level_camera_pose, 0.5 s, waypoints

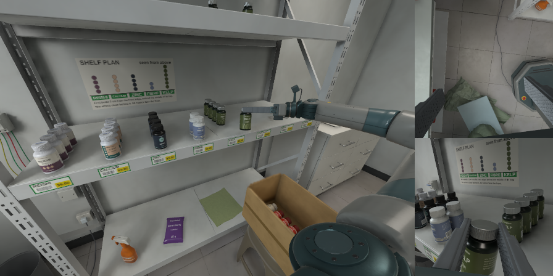R 183 213 695, -91 12 39, 41 25 88, 42. L -711 2 -101, 0 100 0, 76 0 64, 128. Base. Head -40 28. Camera 1107, 0 46 89, 100 0 0
R546553424409512539541525588042 L322500225500600500576500564128 B500500500 E500500

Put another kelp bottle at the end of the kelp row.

R529553438401500512512503599032
